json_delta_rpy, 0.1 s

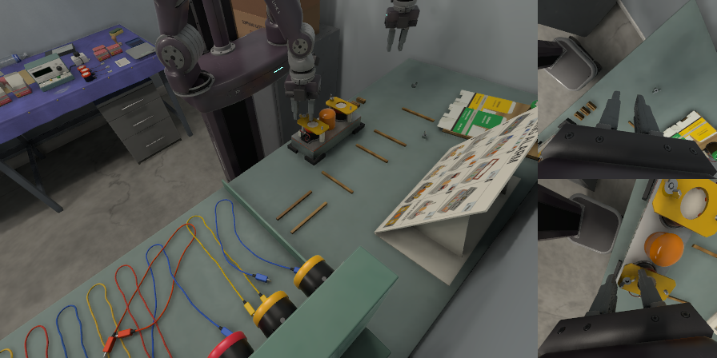R 308 29 114, 0 0 -100, 84 54 0, 38. L 309 492 150, 0 0 -100, 77 64 0, 27. Base. Camera 807 -448 618, -56 34 -75, 64 76 -13

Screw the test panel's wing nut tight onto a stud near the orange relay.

{"right": {"rotation": {"roll": 0.0, "pitch": 0.0, "yaw": 11.8}}}
